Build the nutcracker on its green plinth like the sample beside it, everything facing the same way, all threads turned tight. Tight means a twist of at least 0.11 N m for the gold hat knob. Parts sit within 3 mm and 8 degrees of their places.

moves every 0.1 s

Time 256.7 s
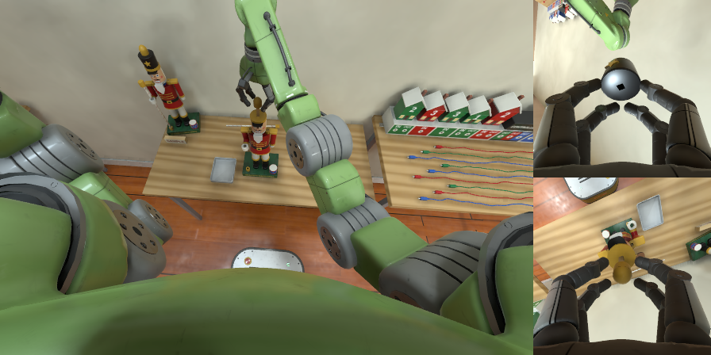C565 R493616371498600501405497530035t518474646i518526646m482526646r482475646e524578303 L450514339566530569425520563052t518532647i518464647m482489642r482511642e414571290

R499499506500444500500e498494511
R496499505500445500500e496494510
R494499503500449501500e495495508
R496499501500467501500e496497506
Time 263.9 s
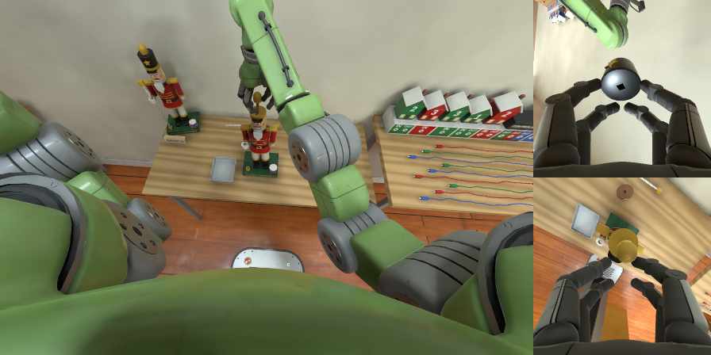C565 R495614367503600501589497545031t518476647i518523646m482523647r482477647e525573298 L450513339566530569425520563051t518532647i518464646m482489642r482511642e414570290

Ri500508500r500495500
Ri500502500
hold
hold
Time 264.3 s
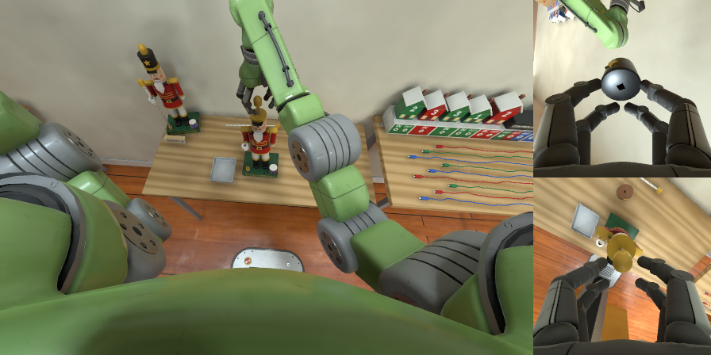C565 R495614366503600501589497545041t518472646i518529647m482528646r482472647e525573298 L450513339566530569425520563051t518532647i518464646m482489642r482511642e414570290

Ri500499500
hold
hold
R500499501t500501500i500498500m500499500r500502500
R499500503t500506499i500491498m500492498r500509498
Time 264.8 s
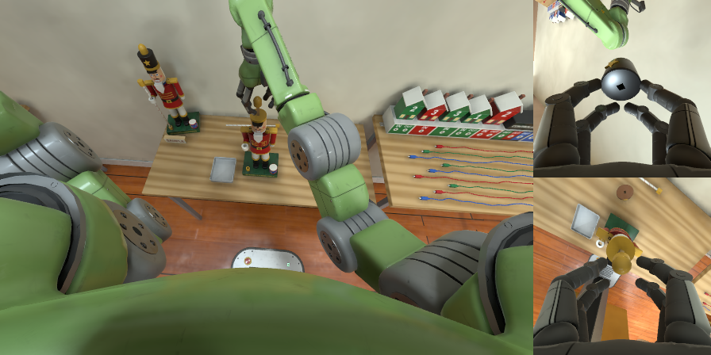C565 R494614367503600501589497545038t518473646i518527647m482528646r482473647e525573299 L450513339566530569425520563051t518532647i518464646m482489642r482511642e414570290

R498500504t500502500i500498500m500498500r500502500
R498501504t500505499i500493499m500493499r500507499
R498500505t500512497i500483495m500483495r500517495
R498501504t500503501i500497501m500497501r500503501
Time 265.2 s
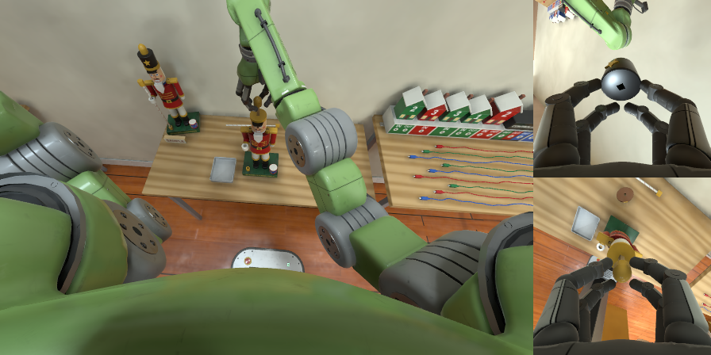C565 R493615369503600501589497545022t518480645i518518645m482519645r482482645e524573301 L450513339566530569425520563051t518532647i518464646m482489642r482511642e414570290

Rt500502502i500499502m500499502r500501502
Rt500501502i500501503m500501503r500499503
Rt500504500i500497501m500497501r500504501
Rt500506500i500495500m500495500r500505500
